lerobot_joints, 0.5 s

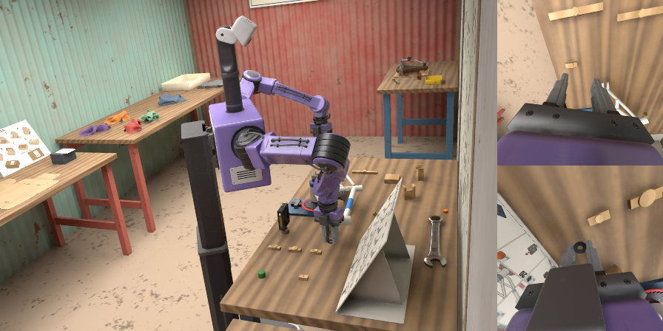R joints 107 51 33 133 -100 -60 -125, 312 -208 49, 1 1 -100, -73 68 0, 23. L joints 136 66 23 102 -55 -77 -96, 472 419 171, 0 0 -100, 65 -76 0, 44. Torso joints 828. Base. Camera -73 -1657 933, 8 93 -35, 98 -13 -13
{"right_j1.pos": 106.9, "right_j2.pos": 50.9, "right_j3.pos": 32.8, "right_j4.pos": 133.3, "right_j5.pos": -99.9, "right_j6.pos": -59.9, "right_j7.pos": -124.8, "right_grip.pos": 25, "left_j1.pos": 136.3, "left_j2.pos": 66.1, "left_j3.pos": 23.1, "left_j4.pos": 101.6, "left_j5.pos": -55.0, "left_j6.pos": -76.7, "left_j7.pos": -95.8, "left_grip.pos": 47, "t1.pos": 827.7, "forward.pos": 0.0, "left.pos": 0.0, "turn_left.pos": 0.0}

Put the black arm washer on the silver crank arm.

{"right_j1.pos": 120.6, "right_j2.pos": 42.6, "right_j3.pos": 44.0, "right_j4.pos": 137.9, "right_j5.pos": -73.5, "right_j6.pos": -67.7, "right_j7.pos": -136.8, "right_grip.pos": 1, "left_j1.pos": 136.1, "left_j2.pos": 66.1, "left_j3.pos": 23.2, "left_j4.pos": 101.4, "left_j5.pos": -54.9, "left_j6.pos": -76.6, "left_j7.pos": -96.1, "left_grip.pos": 47, "t1.pos": 827.4, "forward.pos": 0.1, "left.pos": 0.0, "turn_left.pos": 0.0}
